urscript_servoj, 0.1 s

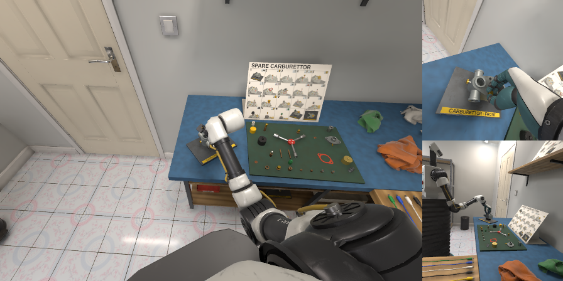R joints 18 7 99 2 -77 9, 537 -285 104, 5 0 -100, 99 -14 5, 2, tips 15 39 123, 24 55 125, 6 58 125, -9 40 60, -21 39 54. Torso joints 395. Base. Head -26 49. Camera 68 -38 694, 58 -28 -76, -43 -90 0
servoj([0.3092, 0.1278, 1.7338, 0.0324, -1.3421, 0.1536])
rq_move(249)
set_thumb([0.015, 0.039, 0.123])
set_index([0.024, 0.055, 0.125])
set_middle([0.006, 0.058, 0.125])
set_ring([-0.009, 0.040, 0.060])
set_little([-0.021, 0.039, 0.054])
set_torso([0.395])
set_base([0.000, 0.000, 0.0000])
set_head([-0.4484, 0.8511])

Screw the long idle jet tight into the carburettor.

servoj([0.3335, 0.0219, 1.6722, -0.2644, -1.3593, 0.4215])
rq_move(255)
set_thumb([0.016, 0.049, 0.120])
set_index([0.022, 0.050, 0.123])
set_middle([0.006, 0.053, 0.122])
set_ring([-0.009, 0.040, 0.059])
set_little([-0.020, 0.039, 0.053])
set_base([0.000, 0.000, -0.0001])
set_head([-0.4463, 0.8507])
